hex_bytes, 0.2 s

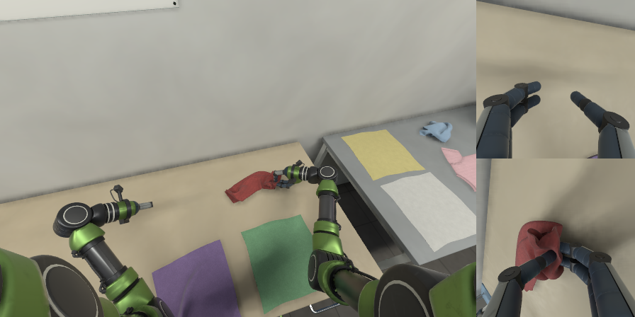R 185 793 490, -48 85 22, 77 53 -35, 0, tips 0 -7 141, 12 9 144, -12 9 144. L -370 698 311, 0 89 46, 97 -12 22, 45, tips 0 32 146, 12 -31 147, -12 -31 146. Base. Head 0 52. Camera 1598, 0 78 62, 100 0 0

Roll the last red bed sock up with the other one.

7A082C7B47BF854893FFF800800800800800800800800800800800800800800800A46800800800800800800800800800800800800800800
